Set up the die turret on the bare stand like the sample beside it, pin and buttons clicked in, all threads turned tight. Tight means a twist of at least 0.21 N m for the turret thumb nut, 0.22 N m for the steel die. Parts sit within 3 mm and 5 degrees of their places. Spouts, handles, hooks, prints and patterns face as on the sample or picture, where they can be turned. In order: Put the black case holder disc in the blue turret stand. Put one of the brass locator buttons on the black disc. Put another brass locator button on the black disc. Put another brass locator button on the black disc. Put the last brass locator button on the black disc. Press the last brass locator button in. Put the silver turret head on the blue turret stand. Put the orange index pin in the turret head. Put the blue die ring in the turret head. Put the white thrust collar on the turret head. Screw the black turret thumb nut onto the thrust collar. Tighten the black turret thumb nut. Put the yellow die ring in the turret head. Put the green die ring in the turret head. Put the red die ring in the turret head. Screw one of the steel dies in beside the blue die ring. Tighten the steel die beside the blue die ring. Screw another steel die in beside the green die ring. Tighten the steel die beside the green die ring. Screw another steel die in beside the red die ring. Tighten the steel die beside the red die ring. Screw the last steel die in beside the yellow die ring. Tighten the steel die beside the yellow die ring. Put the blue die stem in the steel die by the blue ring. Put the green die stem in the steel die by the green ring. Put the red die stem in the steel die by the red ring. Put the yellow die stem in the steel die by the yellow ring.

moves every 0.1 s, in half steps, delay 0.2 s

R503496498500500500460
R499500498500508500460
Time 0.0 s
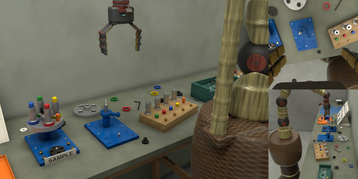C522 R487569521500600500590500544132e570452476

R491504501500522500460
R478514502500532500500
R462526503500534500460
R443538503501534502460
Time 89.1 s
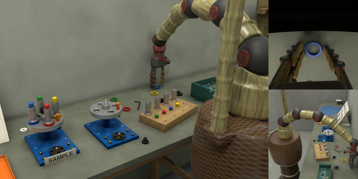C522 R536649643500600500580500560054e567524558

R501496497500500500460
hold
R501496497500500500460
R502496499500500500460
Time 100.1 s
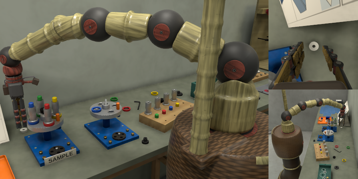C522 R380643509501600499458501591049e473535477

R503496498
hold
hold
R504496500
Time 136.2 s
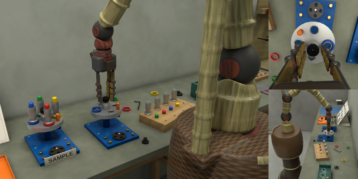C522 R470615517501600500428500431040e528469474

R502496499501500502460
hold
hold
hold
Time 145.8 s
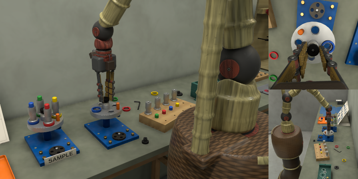C522 R470615517501600500429500430030e528469474

R504498500501524502500
R504498500501566502500
R504498500500598500500
R504498500500608500500
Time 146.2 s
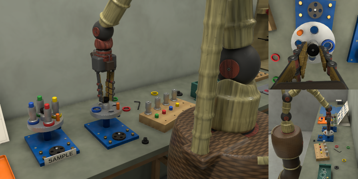C522 R470615517500600500416500446030e528469474

R504498500500608500500
R504498500500608500500
R504498500500610500500
R504498500500610500500
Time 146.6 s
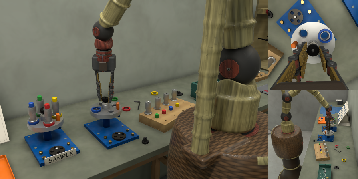C522 R470615517500600500403500522030e528469474

R504498500500608500500
R504498500500608500500
R504498500500608500500
R503498498500610500500
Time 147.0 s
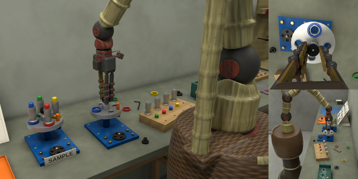C522 R470615517500600499440501580030e528469474

R503498498502610499500
R503498498502608499500
R503498498500608500500
R503498498500608500500
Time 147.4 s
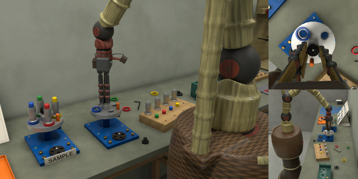C522 R470615517501600499515501599030e528469474

R503498498502608499500
R503498498502610499500
R503498498502610499500
R503498498502608499500
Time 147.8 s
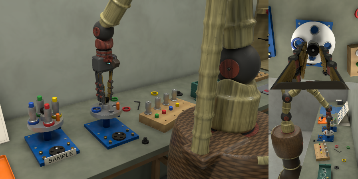C522 R470615517500600499587500550030e528469474

R503498498500608500500
R503498498500608500500
R503498498500610500500
R503498498500610500500
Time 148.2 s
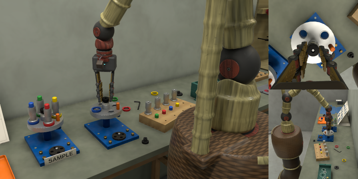C522 R470615517500600500596500473030e528469474

R503498498500608500500
R502498499500608500500
R502498499500610500500
R502498499500610500500
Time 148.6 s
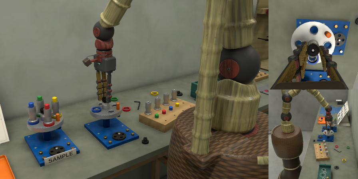C522 R470615516500600500548500412030e528469474

R502498499500608500500
R503498501500608500500
R503498501500586500500
R504498500500544500500
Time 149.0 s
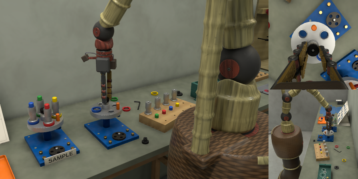C522 R470615517500600500481500402030e528469474

hold
hold
R503498498500498500510
hold
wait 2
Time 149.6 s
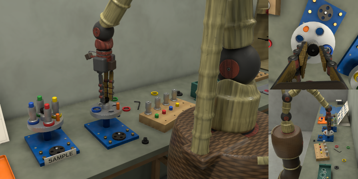C522 R470615517500600500454500411030e528469474

hold
R503496501500500500500
R501496502500494500500
R501496502500456500500
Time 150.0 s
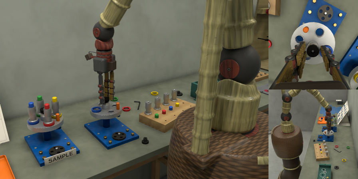C522 R470616516500600500454500411040e528469474

R502496499500416500500
R503496498500394500500
R504496500500390500500
R504496500498392501500
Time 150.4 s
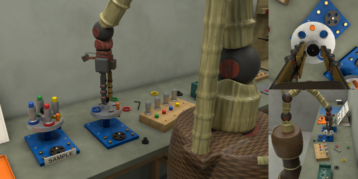C522 R470616516500600500493500400040e528470474

R503496501498392501500
R503496501500390500500
R503496501500390500500
R503496498500392500500
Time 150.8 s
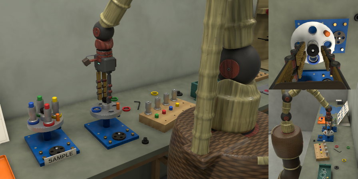C522 R470615517500600500574499432040e528469474

R503498498500392500500
R504498500500390500500
R503496501498390501500
R503496501498392501500
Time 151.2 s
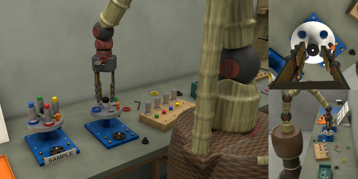C522 R470616516501600500600499506040e528469474

R503496501500392500500
R503498501500390500500
R502496499500390500500
R502496499500392500500
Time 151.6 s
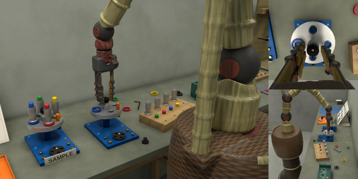C522 R470616517501600499565500576040e528470474

R503496501500392500500
R503498501500390500500
R503498501500390500500
R503496498500392500500
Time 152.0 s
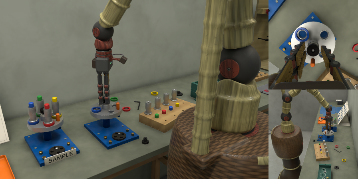C522 R470615517501600500502500600040e528470474

R503496498498392501500
R502496499498390501500
R503498501500390500500
R502496499500392500500
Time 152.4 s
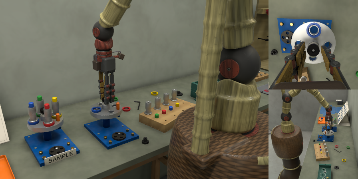C522 R470616517501600499429501571040e528469474

R503496498500398500500
R502496499501436502500
R504498500501476502500
hold
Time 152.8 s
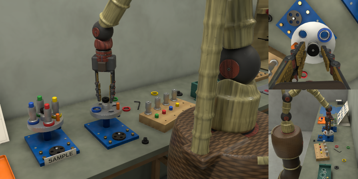C522 R470616517501600500400501501040e528469474

R503496501
R500496500500500500460
R502496499
hold
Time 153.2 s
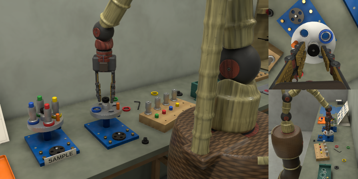C522 R470616517500600500400500499040e528469474

hold
hold
hold
hold
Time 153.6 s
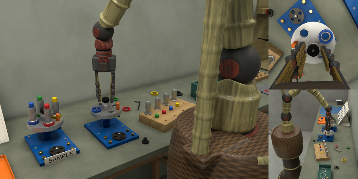C522 R470616517500600500400500499033e528469474

hold
hold
hold
R504496500500508500500
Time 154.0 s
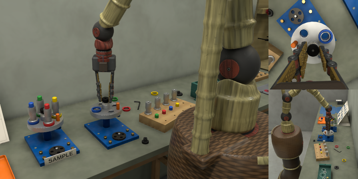C522 R470616517500600500400500499030e528469474

R504496500500544500500
R504496500500582500500
R504496500500602500500
R504496500500606500500
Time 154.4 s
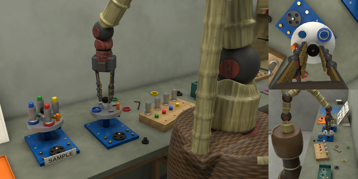C522 R470616517500600500404500529030e528469474

R504496500500606500500
R504496500500606500500
R504496500500606500500
R504496500500606500500
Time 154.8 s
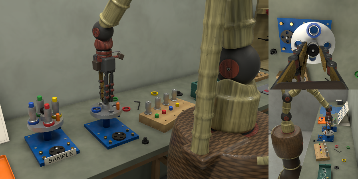C522 R470616517501600500451501587030e528470474

R504496500500606500500
R504496500500608500500
R504496500502608499500
R503496498502606499500
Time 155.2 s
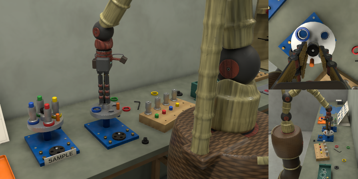C522 R470616517500600499526501597030e528470475

R503496498502606499500
R503496498502606499500
R503496498502606499500
R503496498502598499500
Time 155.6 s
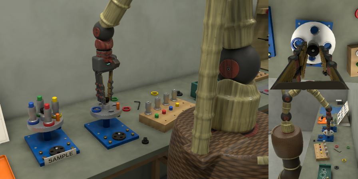C522 R470616517500600499581500559030e528470474

R503496498500564500500
hold
hold
R503496501500504500500
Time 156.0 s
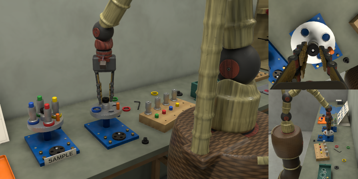C522 R470616516500600499600500507030e528469474

hold
hold
R503496501500502500523
hold
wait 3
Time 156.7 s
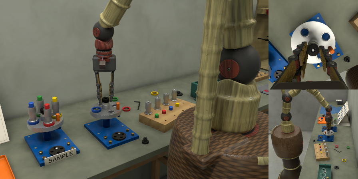C522 R470616516500600499600500507031e528470474

hold
hold
hold
hold
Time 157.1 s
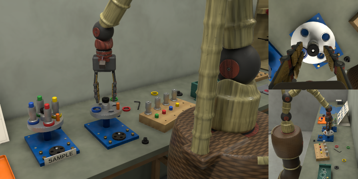C522 R470616517501600499600499506053e528470474

R504486500
R504472500
R508460509501502502500
R517456523500506500500
R533462548500508500500
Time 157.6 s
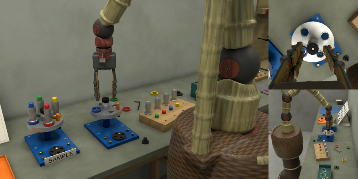C522 R471611517500600500600500506053e531467473

R545470571500508500500
R554478589500506500500
R557484594500506500500
R560490595502506499500
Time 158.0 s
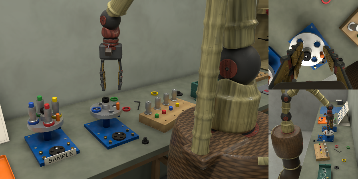C522 R477605528500600499600500501053e535466475

R561492594502504499500
R561494594502504499500
R560496595502504499500
R560496595502504499500
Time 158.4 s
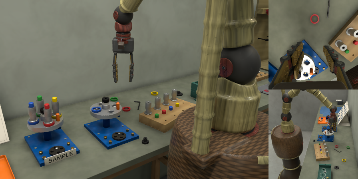C522 R491603551500600499600500496053e540468487

R561496597502504499500
R561496597502504499500
R560496595502504499500
R559498593502504499500
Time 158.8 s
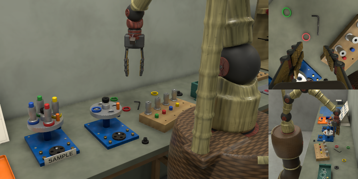C522 R503603572500600499600500493053e544472498

R560500595502504499500
R560506595502504499500
R557514591502506499500
R554528589503506501500
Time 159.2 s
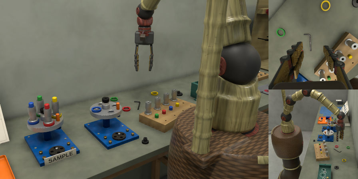C522 R514604590500600499600500491053e547477507

R551544581503506501500
R544564569
R536580558502504499500
R526594541502506499500
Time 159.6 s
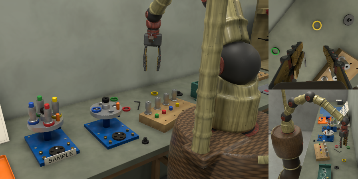C522 R525611609499600499599500487053e551488520

R515600528
R509596514504504500500
R502584503
R498560497503502501500
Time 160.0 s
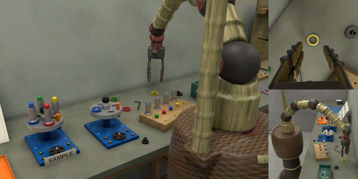C522 R531634618500600498599500483053e553507533

R497536495
R498514497
hold
hold
